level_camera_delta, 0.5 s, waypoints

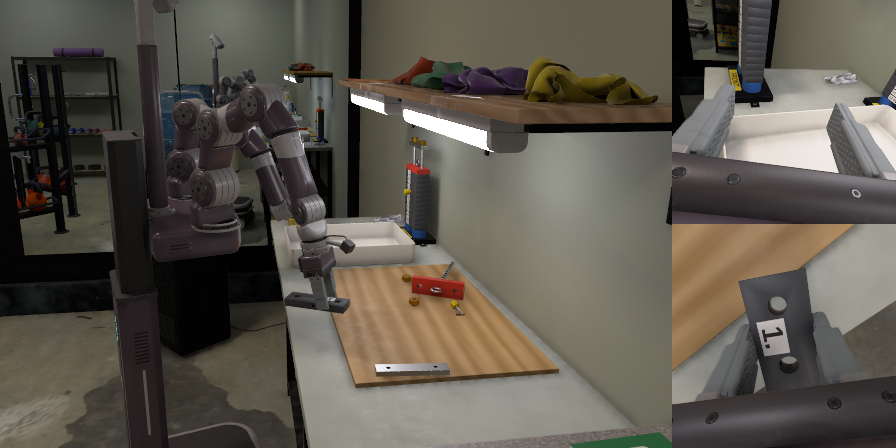R -21 544 1314, 19 98 -7, -32 0 -95, 50. L -124 459 2005, 19 10 98, 98 1 -19, 84. Base. Camera 662, 0 26 97, 100 0 0

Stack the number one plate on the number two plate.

R543443677499452488490 L500500501 B500500500
